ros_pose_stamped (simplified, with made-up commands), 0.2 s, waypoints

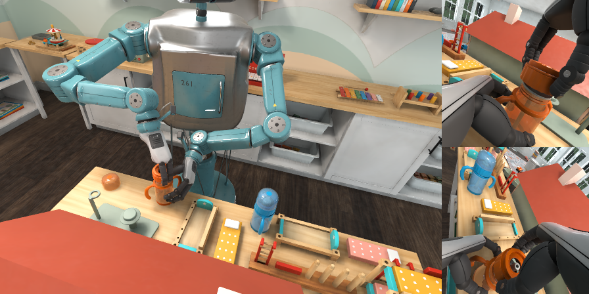R 485 -61 915, -8 -4 -100, 86 50 -9, 53, tips 15 11 124, 21 79 125, 4 80 125. L 484 -65 830, 50 -76 -41, -84 -55 0, 53, tips 15 -11 124, 21 -78 125, 4 -79 125. Base. Camera 991 106 1440, -78 0 -63, -5 100 7
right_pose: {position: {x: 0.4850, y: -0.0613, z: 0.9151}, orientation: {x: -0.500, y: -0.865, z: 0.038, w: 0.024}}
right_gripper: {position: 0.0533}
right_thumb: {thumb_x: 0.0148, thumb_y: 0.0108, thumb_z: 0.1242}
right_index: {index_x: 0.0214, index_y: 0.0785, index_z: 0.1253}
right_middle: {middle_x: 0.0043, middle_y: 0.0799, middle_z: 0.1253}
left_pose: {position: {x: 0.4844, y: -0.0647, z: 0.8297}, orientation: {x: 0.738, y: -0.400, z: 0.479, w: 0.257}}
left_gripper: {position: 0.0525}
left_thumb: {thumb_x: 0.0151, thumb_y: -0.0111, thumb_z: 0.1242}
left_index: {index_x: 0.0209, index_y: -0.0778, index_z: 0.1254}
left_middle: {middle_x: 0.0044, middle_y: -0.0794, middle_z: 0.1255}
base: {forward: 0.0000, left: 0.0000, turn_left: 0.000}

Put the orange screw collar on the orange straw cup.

right_pose: {position: {x: 0.4865, y: -0.0603, z: 0.9112}, orientation: {x: -0.500, y: -0.863, z: 0.064, w: 0.039}}
right_gripper: {position: 0.0387}
right_thumb: {thumb_x: 0.0148, thumb_y: 0.0250, thumb_z: 0.1226}
right_index: {index_x: 0.0203, index_y: 0.0703, index_z: 0.1243}
right_middle: {middle_x: 0.0041, middle_y: 0.0736, middle_z: 0.1243}
left_pose: {position: {x: 0.4844, y: -0.0645, z: 0.8295}, orientation: {x: 0.738, y: -0.399, z: 0.479, w: 0.257}}
left_gripper: {position: 0.0378}
left_thumb: {thumb_x: 0.0168, thumb_y: -0.0421, thumb_z: 0.1183}
left_index: {index_x: 0.0204, index_y: -0.0591, index_z: 0.1221}
left_middle: {middle_x: 0.0041, middle_y: -0.0674, middle_z: 0.1221}
